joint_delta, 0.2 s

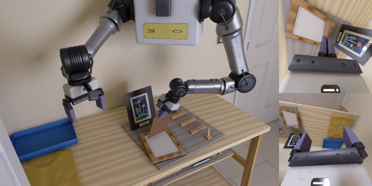R joints 56 16 -42 85 -130 115 -20, 590 -124 479, 2 3 -100, 90 -44 1, 94. L joints -12 23 -56 123 11 -71 28, 171 1 214, 11 -45 -88, -52 -79 34, 2. Torso joints 649. Base. Camera 1076 270 854, -81 -34 -47, -36 93 -7

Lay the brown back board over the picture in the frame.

L500501501493507509498498 B500500500
